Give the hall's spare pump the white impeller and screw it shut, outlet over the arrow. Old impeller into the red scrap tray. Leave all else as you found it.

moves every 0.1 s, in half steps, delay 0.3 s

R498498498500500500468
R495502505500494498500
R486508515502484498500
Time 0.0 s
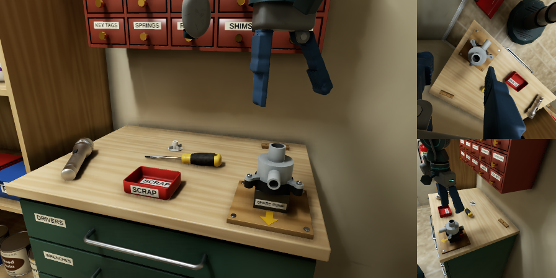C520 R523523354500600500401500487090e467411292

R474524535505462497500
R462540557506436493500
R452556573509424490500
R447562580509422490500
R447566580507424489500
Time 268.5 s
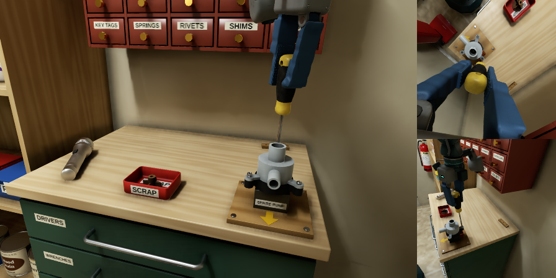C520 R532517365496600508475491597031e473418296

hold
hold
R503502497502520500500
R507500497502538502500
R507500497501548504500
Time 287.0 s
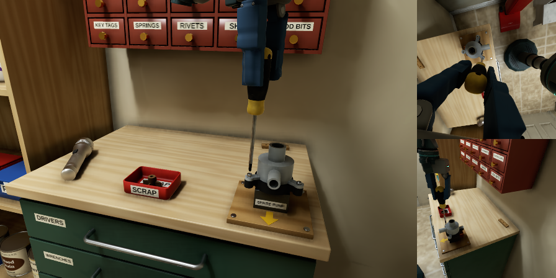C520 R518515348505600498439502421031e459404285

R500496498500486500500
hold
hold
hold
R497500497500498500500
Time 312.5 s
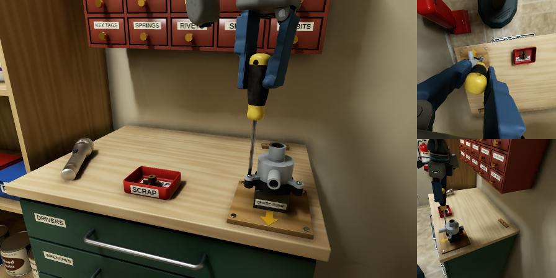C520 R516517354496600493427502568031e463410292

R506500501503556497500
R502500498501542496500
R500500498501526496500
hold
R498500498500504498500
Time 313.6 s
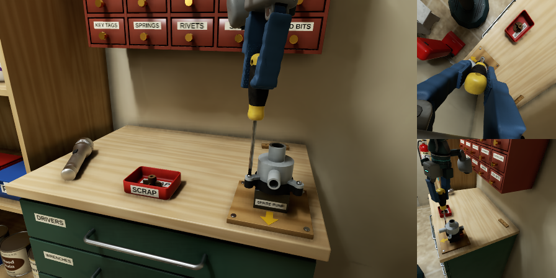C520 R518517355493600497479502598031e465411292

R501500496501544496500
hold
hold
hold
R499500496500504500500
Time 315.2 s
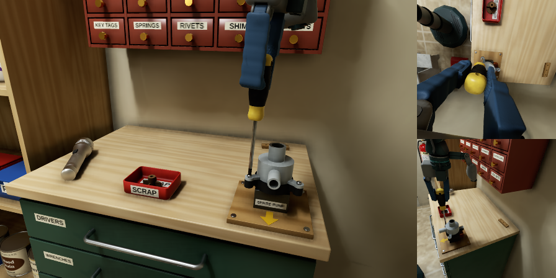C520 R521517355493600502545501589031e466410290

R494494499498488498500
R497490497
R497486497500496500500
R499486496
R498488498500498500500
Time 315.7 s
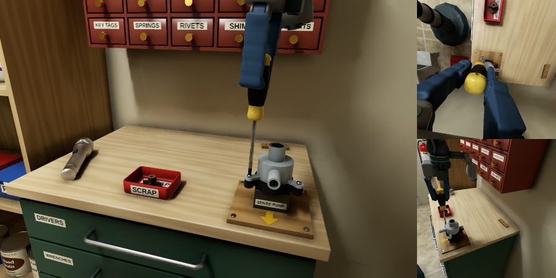C520 R520517355494600501541502591031e466410291

R497484497500494500500
R494478501502486500507
R488474506508462502500
R481480512514434503500
R464500523518412504500
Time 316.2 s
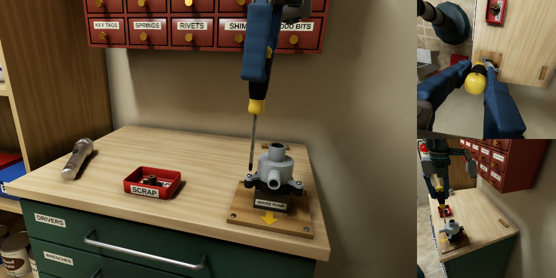C520 R520514355494600501538502593031e465410290

R449522535520402503500
R432540548522396501500
R420548555525394500500
R412550560525396498500
R407546565526398496500
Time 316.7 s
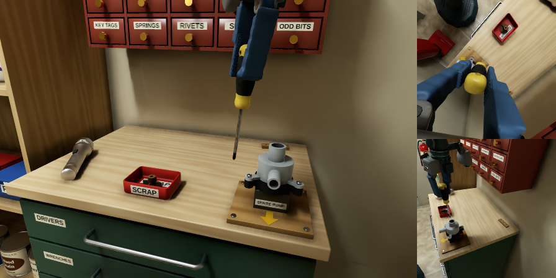C520 R512514362488599508469489594031e463409290

R405540566528398494500
R405532566530396493500
R410522561533398491500
R419518557533398489500
R434518546534400487500
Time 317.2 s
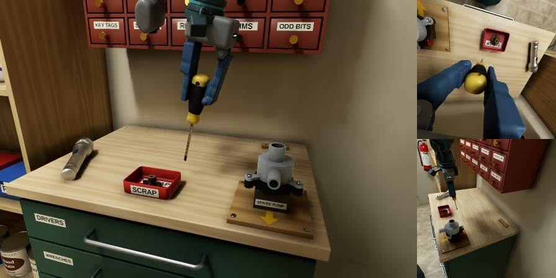C520 R488527379480597516406477526031e459412299

R449522535534404487500
R469526520527422488500
R488530508519442488500
R510530492509462490500
R530526484500474490500
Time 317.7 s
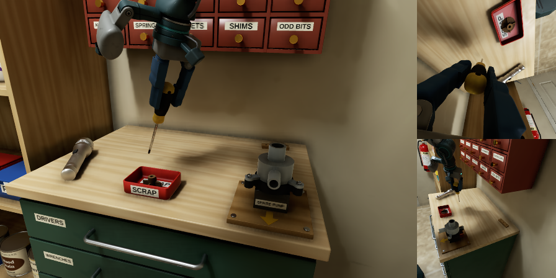C520 R471534392473594522423493437031e454416307

R541524481496480489500
R545530484495480485500
R544532487494480482500
R543534489494480482500
R543536493496482483500
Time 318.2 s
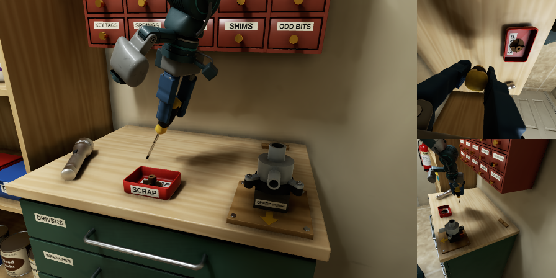C520 R477542390475595518445502416032e457421310

R542538497498482483500
R538540503500484482500
R536540506500484482500
R531542507500484482500
R528544511500484482500
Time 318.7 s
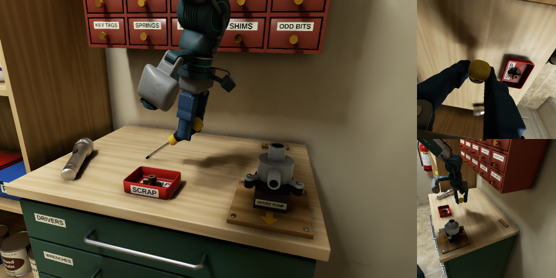C520 R490553389488599512463506407031e462429316

R524544514502486484500
R519540515502488484500
R515534514501490486500
R510526510501494488500
R506520508502494490500
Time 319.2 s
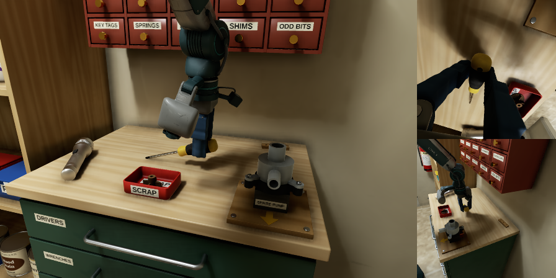C520 R497565393500599512477511403032e464438321

R505516507502496492500
R503512505501496494500
R502508502501496494500
R500502500
R498500498500500498513
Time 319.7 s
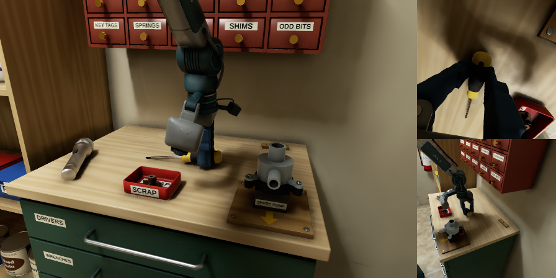C520 R499571395506599513482513403032e464442324

hold
hold
hold
R498494498
R497484495
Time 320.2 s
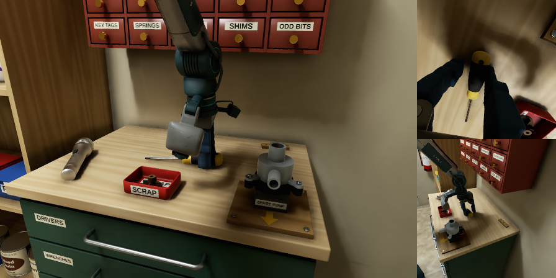C520 R499572396507599513483514402045e463442324

R497472493
R496462491
R496460491
R497474493
R498488498
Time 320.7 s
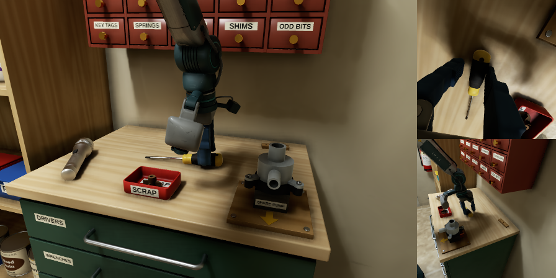C520 R499567395507599513484514402045e463439323

hold
hold
R495480487498502502540
R490462471495502503540
R484440445493504503540
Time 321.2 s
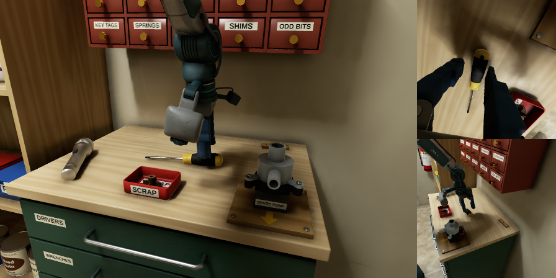C520 R499564395507599513484514402045e462437322

R477428423491506504524
R472422407490506506500
R471424401490504506500
R472430397490504506500
R473434404490504506500
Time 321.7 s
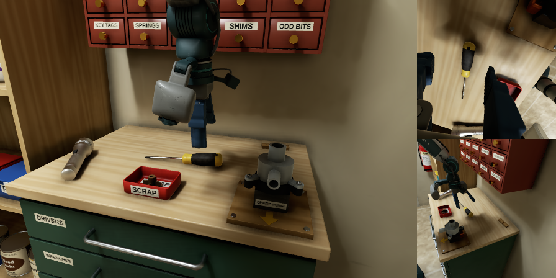C520 R495552382505600508480509402090e459426315

R477450423490504506500
R485466447
R492484473
hold
hold
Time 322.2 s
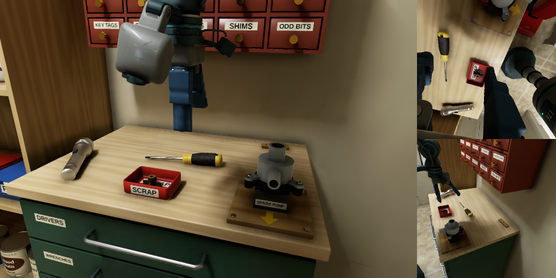C520 R489536360501600501476501403090e454409298

hold
hold
hold
hold
hold
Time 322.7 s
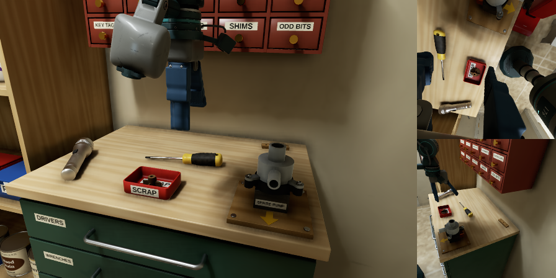C520 R489535358500600500476500403090e453407295

hold
hold
hold
hold
hold
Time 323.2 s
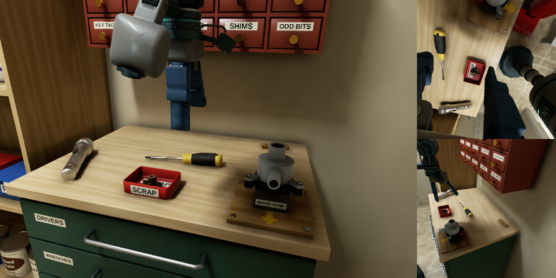C520 R489535358500600500476500403090e453407295

done
